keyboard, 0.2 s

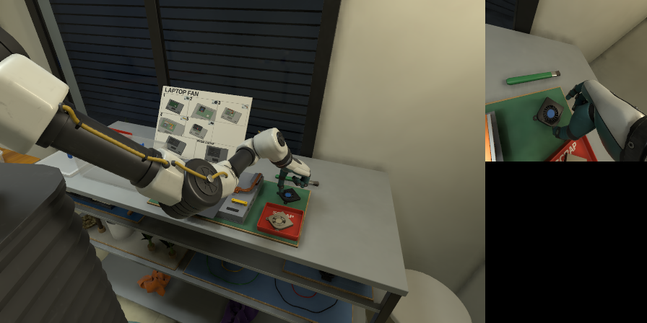R 175 543 686, 0 100 0, 94 0 33, 44, tips 15 7 125, 15 87 126, 6 44 74, -10 40 66, -21 39 60. Base. Camera 1406, 1 54 84, 100 -1 0

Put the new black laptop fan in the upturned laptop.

> a3 f9 w9
